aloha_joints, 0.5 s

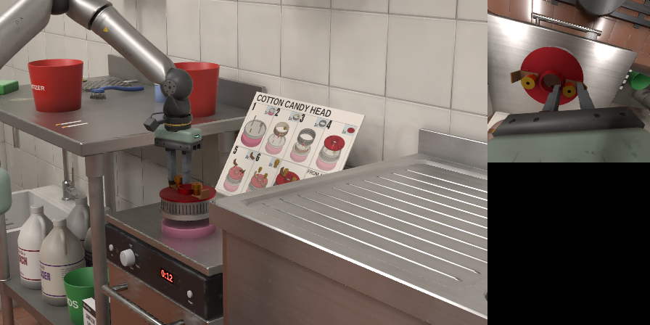R joints -26 56 -54 106 59 52 104, 533 -118 123, 1 0 -100, -31 95 0, 33. Torso joints 528. Base. Camera -477 -1713 661, 58 77 -26, 80 -60 -1
[-0.450, 0.974, -0.949, 1.850, 1.035, 0.904, 1.813, 0.30, 0.528, 0.000, 0.000, 0.000]

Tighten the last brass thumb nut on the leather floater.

[-0.335, 0.869, -0.768, 1.846, 0.847, 0.790, 0.940, 0.30, 0.527, 0.000, 0.000, 0.000]
